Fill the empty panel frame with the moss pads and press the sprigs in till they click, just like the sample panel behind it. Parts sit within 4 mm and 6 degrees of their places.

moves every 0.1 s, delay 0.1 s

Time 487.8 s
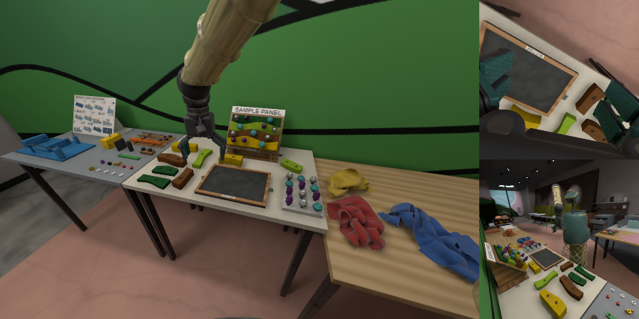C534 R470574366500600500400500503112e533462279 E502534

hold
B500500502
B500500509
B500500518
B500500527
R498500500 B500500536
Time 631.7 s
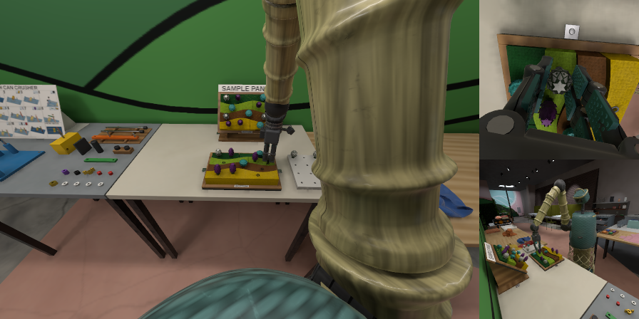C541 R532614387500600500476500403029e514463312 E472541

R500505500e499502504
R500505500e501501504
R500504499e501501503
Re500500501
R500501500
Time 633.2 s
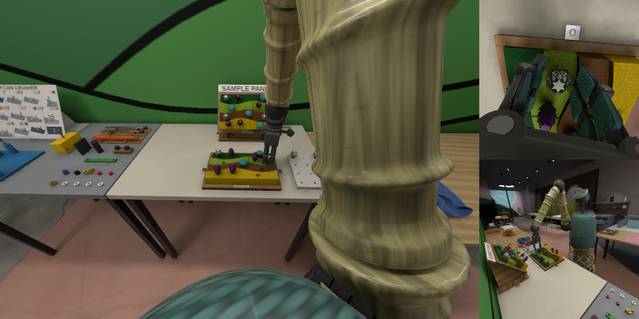C541 R533615387500600501476501403043e515463313 E472541

R500487500
R504480501500504500500e493496487
R510477505500510500500
R519485510500519500500
R529495513500528500500
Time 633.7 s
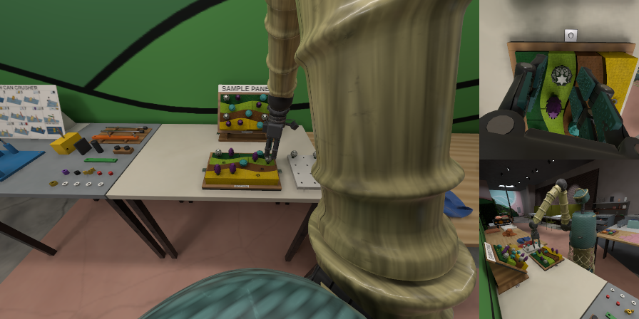C541 R537606389500600501461501408043e512462308 E472541

R538501517499536500500e488514522
R543501520499542500500e485519528
R543500520500543499500e487520529
R541501519500540499500e491520529
R534506516500533499500e495519528
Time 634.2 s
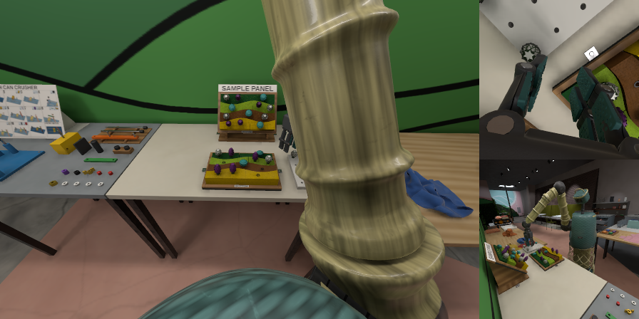C541 R560606399500600500409500458043e507471322 E472541

R524513511500524499500e498517525
R513519506501514499500e501513521
R506523502501506500500e503511517
R502522500e504509514
R500519500e504506510
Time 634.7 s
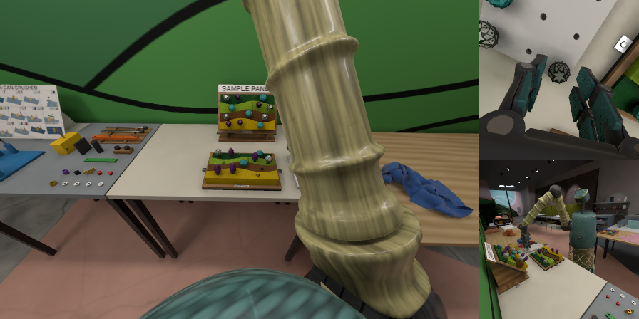C541 R567616402499600501402499482043e508478333 E472541

R499513499e503504507
R499509499e502503505
R500505499e502501503
Re501500501
R499500500
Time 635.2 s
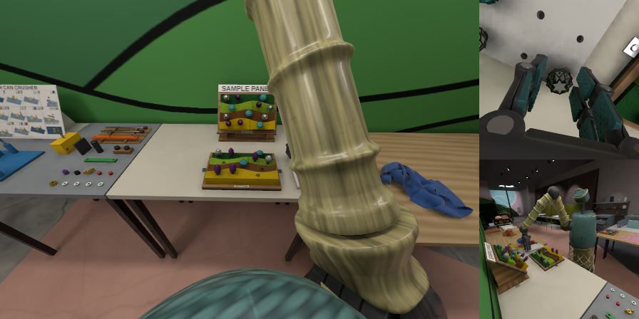C541 R567621402500600501402500482043e509480336 E472541

R499500500
hold
hold
R500499499500500500475
hold
hold
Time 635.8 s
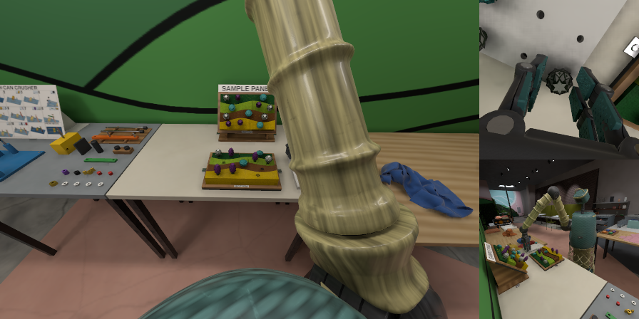C541 R567621402500600501402500482031e509480336 E472541

hold
R500499500
R499492500
R498482500500500499500
R490467497
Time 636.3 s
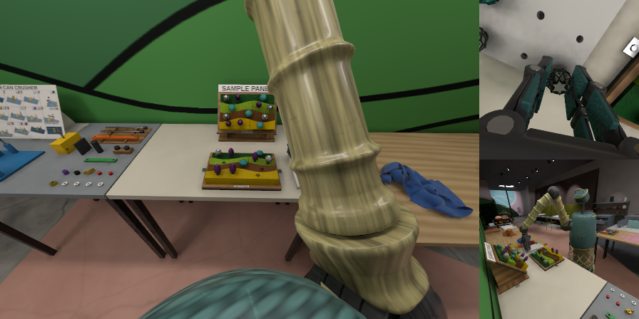C541 R567619402500600501402500482029e508479334 E472541

R480455494
R465455489e465489459
R451463485e457494457
R443478484e464495458
R441490483e489486461
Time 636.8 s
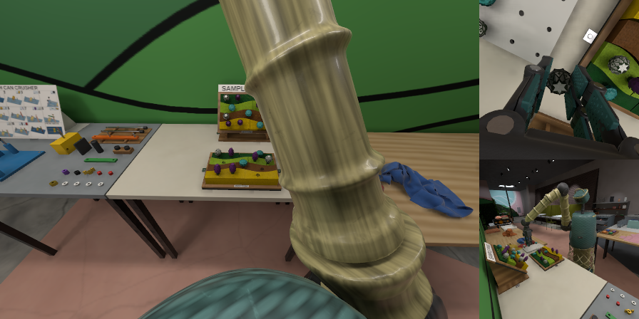C541 R549598397501600501402501482029e490473312 E472541

R441498483499500501500e511478464
R440499483e518478468
R438500482e514483472
R438500482e510487476
R439500483e508490480
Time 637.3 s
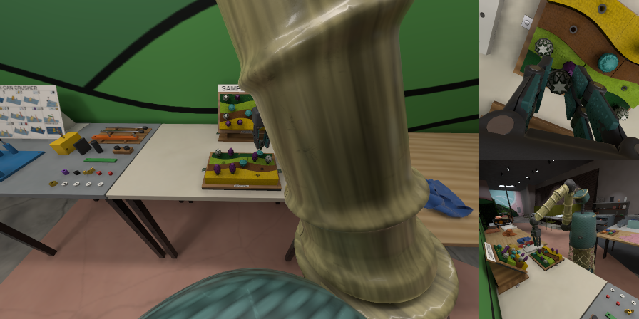C541 R516597388501600501402501482029e493464294 E472541

R439500483e507492484
R439501483e512492489
R440503483e513493495
R447509485e511497504
R457517488e507500513
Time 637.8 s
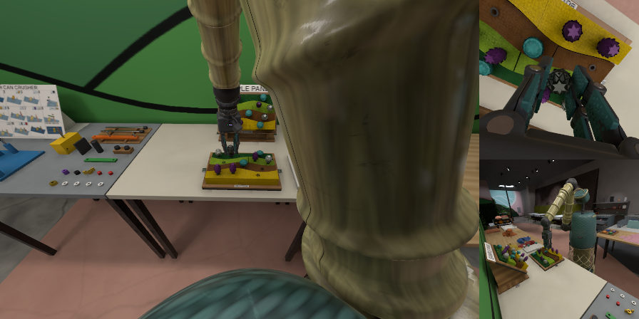C541 R484598379501600501402501482029e496461289 E472541

R471523492e507503520
R484524496e504505521
R494517499e501504514
R498508499
hold
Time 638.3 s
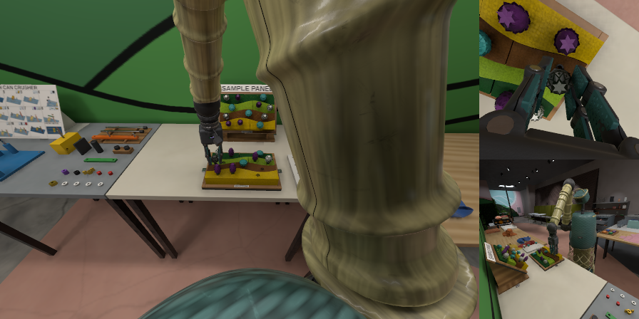C541 R473608376500600500402500482029e497463296 E472541

hold
hold
hold
R500501500
R500503500
R500505500
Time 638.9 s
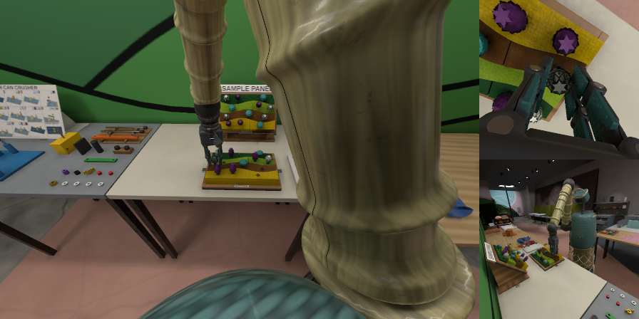C541 R473608376500600501402500482029e497463297 E472541

R500505500
R500505499
R500505499
R500506500
R500506500
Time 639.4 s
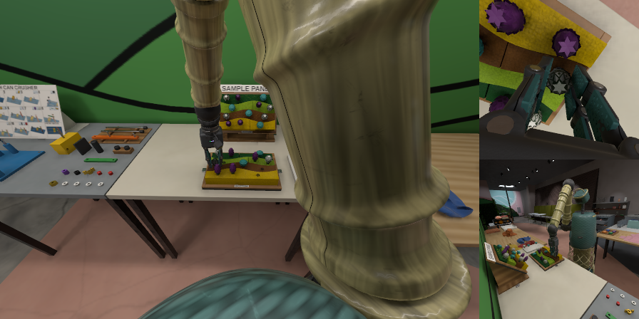C541 R473611376500600501402500482029e496464299 E472541

R500505500
R500505499
R500504499
R500503500
R500502500
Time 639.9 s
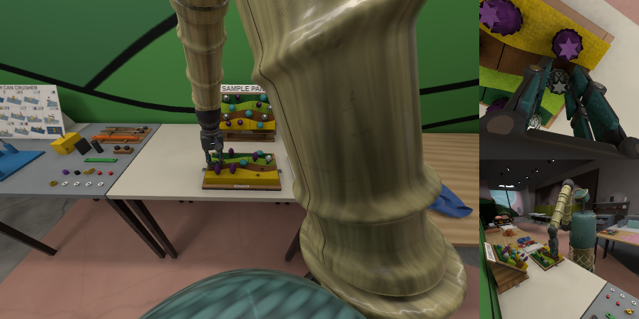C541 R473613376500600500402500482029e496465300 E472541

R500501500
R500500500
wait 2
R500500500500500500515
R500499500
R500498500
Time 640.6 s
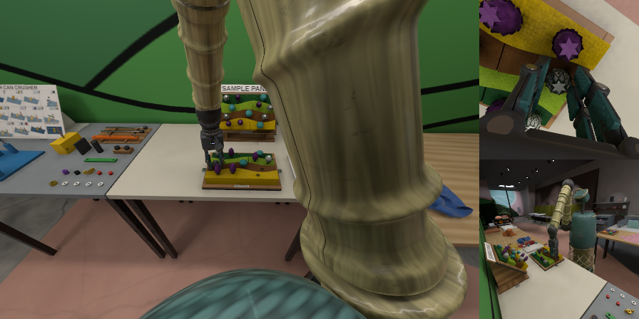C541 R474613376499600500402500482044e496465300 E472541

R500496500
R500492500
R500484500
R503470500
R509460501
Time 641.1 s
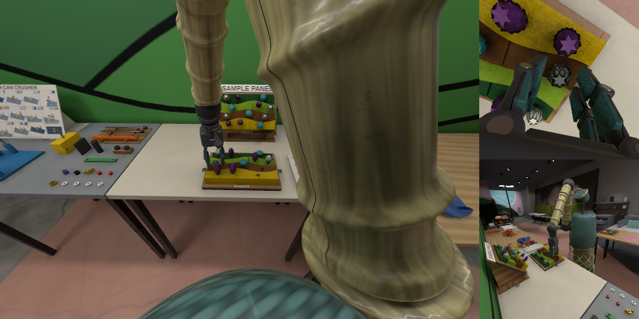C541 R474605376500600500402500482044e499462295 E472541

R524464505
R539476509500501500500
R552490513500502500500
R560498513500502499500e528495509
R563500513500503499500e528496511
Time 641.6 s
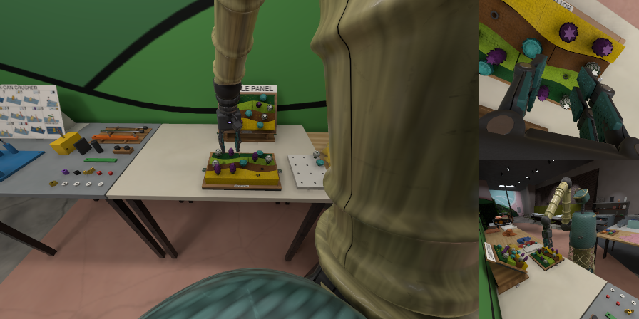C541 R496594381499600501401499484044e514456292 E472541

R563500513500503499500e530496513
R563500514500504499500e530498513
R564501514500504499500e529499513
R564501513500504499500e528500513
R564500513500505499500e528501513
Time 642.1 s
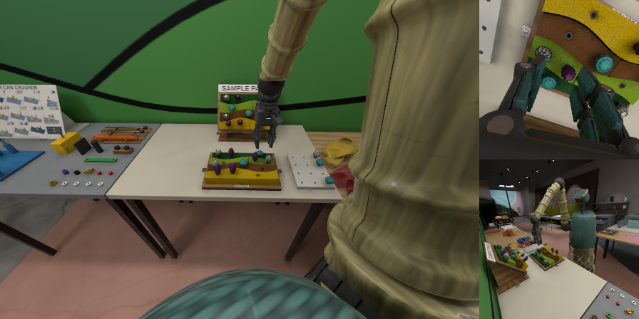C541 R531594388499600500400499491044e532455299 E472541

R564500514500505499500e529503513
R564500514500505499500e529504513
R564501514500504499500e530504514
R563502514501503499500
R563509514501503499500
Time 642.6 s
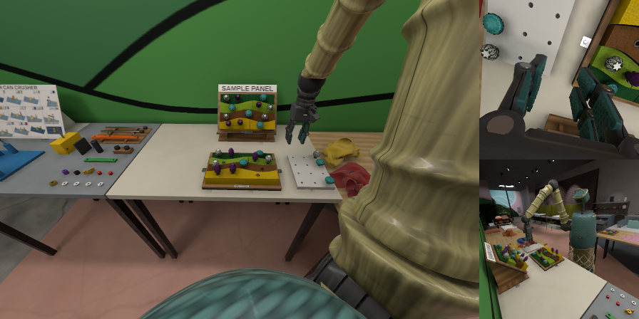C541 R566595395499600500400499499044e551457307 E472541

R562518513500503499500
R556529512500502499500
R547535511
R529534507
R514530503501501498500
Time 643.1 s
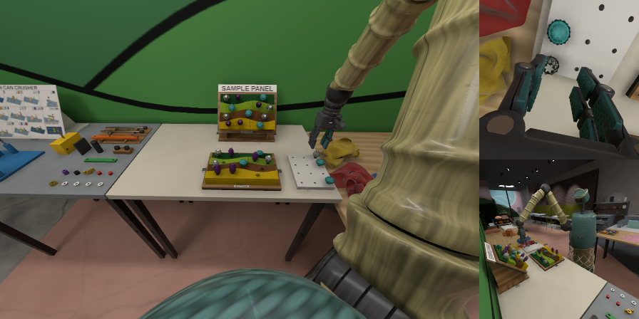C541 R593610401499600500400499502044e568466320 E472541

R504525500
R500520499
R500515500500500500500
R500510500
R500506500
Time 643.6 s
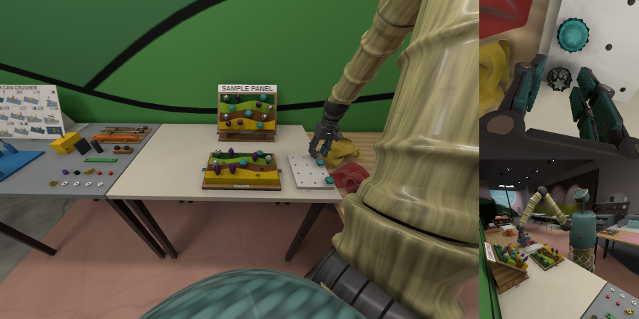C541 R594620401500600500400500503044e570470327 E472541

hold
hold
hold
hold
R499500500500500500474
hold
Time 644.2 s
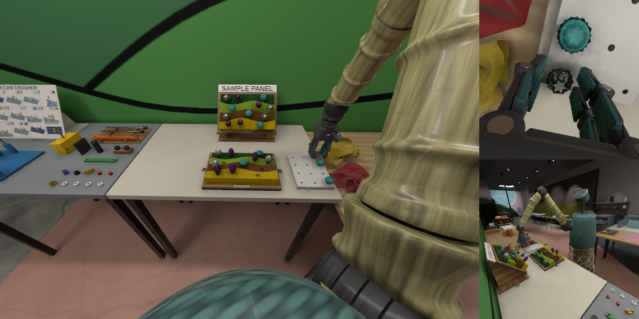C541 R594621401500600500400500503038e570471328 E472541

hold
R500499499
R500498499
R499491499
R496481499
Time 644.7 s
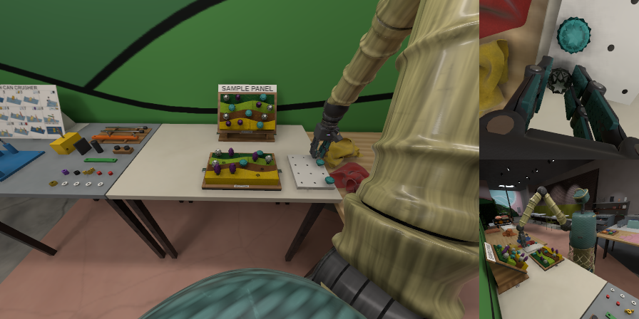C541 R594620401500600500400500503028e570470327 E472541

R486466494
R474457489
R458463483
R445476478
R439490477
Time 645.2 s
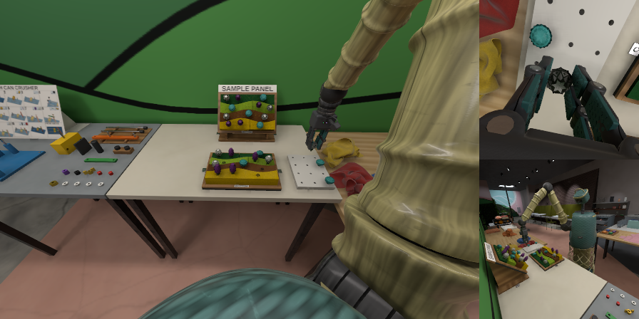C541 R577602395501600501400501503028e556459312 E472541

R438497476
R438500475
R438501475
R438502476
R439504476
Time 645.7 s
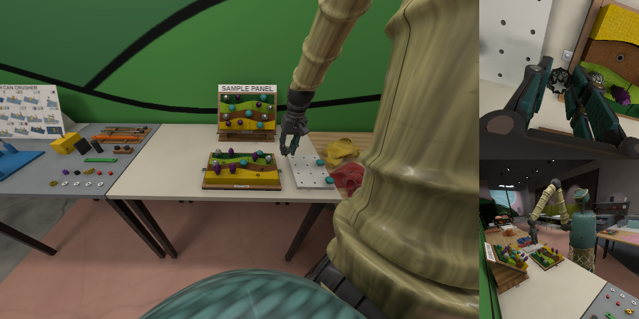C541 R543602382501600501400501503028e534455301 E472541

R447511479
R458517483
R475515491
R489508496500500501500
R496502498
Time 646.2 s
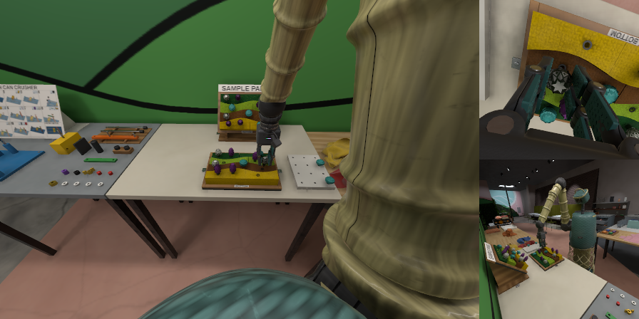C541 R525608374500600501400500503028e524456299 E472541

hold
hold
hold
R500500500
R500502500
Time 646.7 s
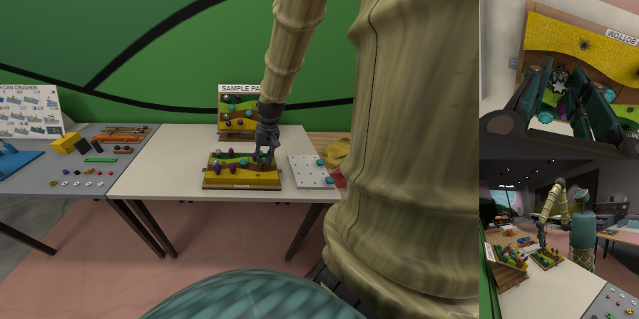C541 R524608374500600501400500503028e524456299 E472541

R500505500
R500506500
R499505500
R499505499
R500505499
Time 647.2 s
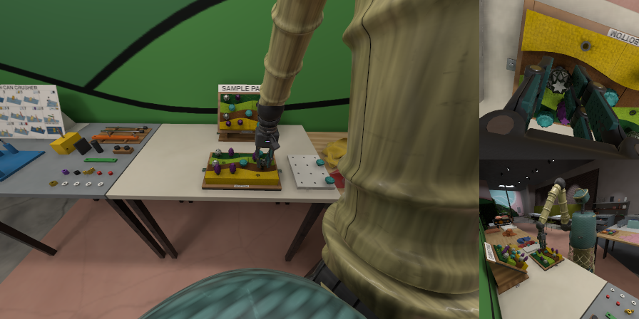C541 R524611374500600501400500503028e524457301 E472541

R500505500
R500505500
R500505500
R500505499
hold
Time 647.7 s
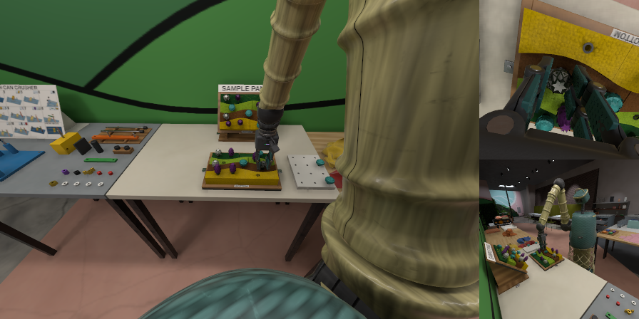C541 R524613374500600501400500503028e524458304 E472541

R499502500
hold
R500500500
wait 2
R499499500500500500519
hold
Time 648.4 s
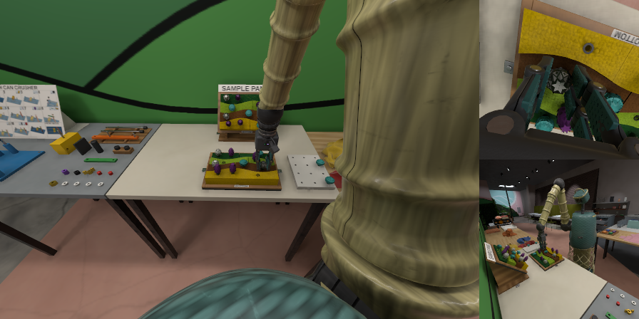C541 R524613374500600500400500503028e524458304 E472541

R500498500
R500497499
R500491499
R500484500
R502477500
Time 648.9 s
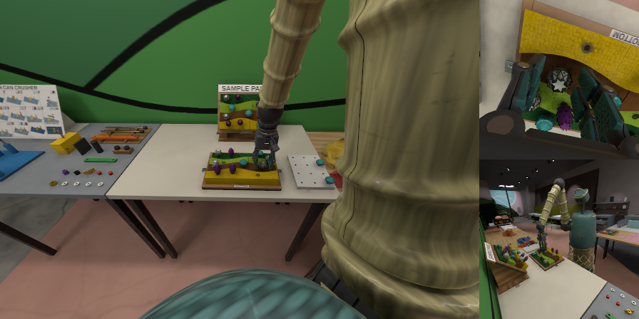C541 R524610374500600500400500503047e524456300 E472541

R507475501
R521483505500501500500
R536493508500503500500
R551499511500504500500
R561500512500505500500
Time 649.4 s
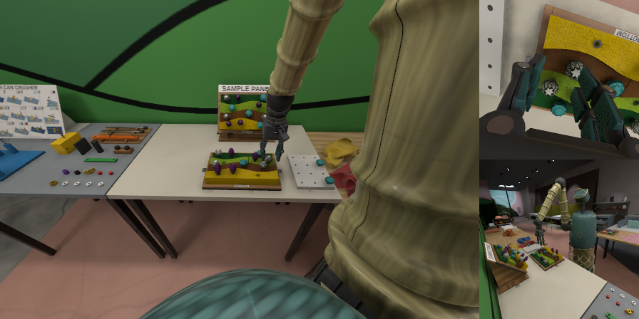C541 R536602377500600501400500506047e533454297 E472541

R564500511500506500500
R565501512500507499500
R565501513500507499500
R564503513500507499500
R561512512500506499500
